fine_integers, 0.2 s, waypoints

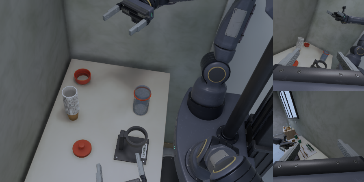R 450 -120 1299, 55 83 -7, 83 -55 -7, 110. L 373 293 1116, 29 -95 -7, -91 -30 28, 110. Base. Camera 324 702 1968, 3 -63 -78, -99 -14 7
44973,-11957,129873,-17020,-8388,-15258,11000,37348,29304,111608,15761,-8449,11818,11000,0,0,0

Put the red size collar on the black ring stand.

44718,-11377,130018,-17036,-8436,-15272,11000,37142,29819,111522,15731,-8420,11849,11000,-1663,3896,1
